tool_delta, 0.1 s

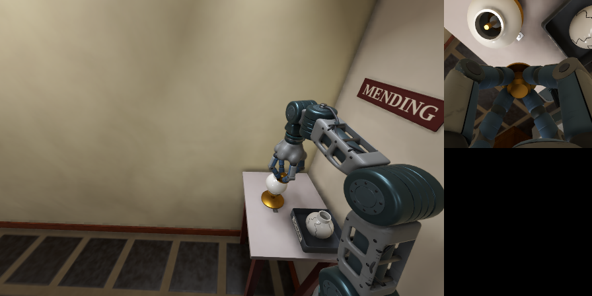R 244 448 472, 0 100 -1, -1 -1 -100, 22, tips 0 -20 156, 21 0 156, 0 21 156, -19 0 156. Base. Camera 694, 0 56 83, 100 0 0

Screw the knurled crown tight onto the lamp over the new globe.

R508458501501500494485t500513493i478500488m501476487r522500488 B500500500
